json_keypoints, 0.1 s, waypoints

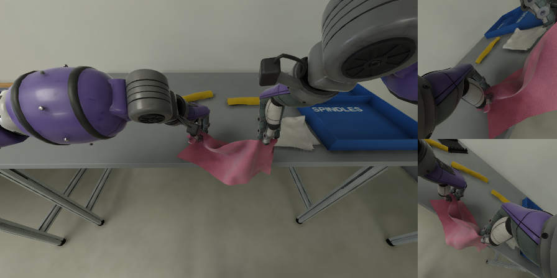R 427 -125 1003, -14 0 -99, 99 3 -14, 0, tips 15 35 126, 22 48 125, 4 48 126, -13 47 122. L 506 25 923, 8 -5 -100, -87 48 -9, 0, tips 16 -39 123, 21 -52 125, 4 -52 124, -13 -48 122. Base. Head 0 46. Camera 188 0 1238, 70 0 -72, 0 -100 0
{"right": {"points": [443.2, -124.7, 1122.4, 417.0, -125.2, 1004.9, 436.8, -124.6, 1002.1], "thumb": [14.6, 34.9, 125.7], "index": [22.1, 48.2, 124.9], "middle": [3.6, 47.8, 126.2], "ring": [-12.7, 47.2, 121.7]}, "left": {"points": [496.7, 30.3, 1042.4, 497.5, 29.5, 922.0, 514.9, 19.9, 923.8], "thumb": [15.8, -38.8, 123.1], "index": [21.3, -52.2, 124.7], "middle": [3.7, -52.2, 124.4], "ring": [-12.5, -47.7, 121.8]}, "base": [0.0, 0.0, 0.000], "head": [0.000, 0.800]}

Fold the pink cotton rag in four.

{"right": {"points": [442.6, -124.7, 1122.5, 416.7, -125.2, 1004.9, 437.1, -124.6, 1002.2], "thumb": [16.2, 48.7, 121.7], "index": [20.8, 42.7, 122.8], "middle": [4.1, 43.7, 124.1], "ring": [-12.7, 47.9, 121.6]}, "left": {"points": [487.7, 38.9, 1050.4, 488.1, 38.7, 930.0, 505.6, 29.1, 931.8], "thumb": [16.4, -48.3, 119.6], "index": [20.5, -45.9, 122.0], "middle": [3.9, -49.3, 123.0], "ring": [-12.5, -47.6, 121.8]}, "base": [0.1, 0.3, 0.000], "head": [0.000, 0.798]}
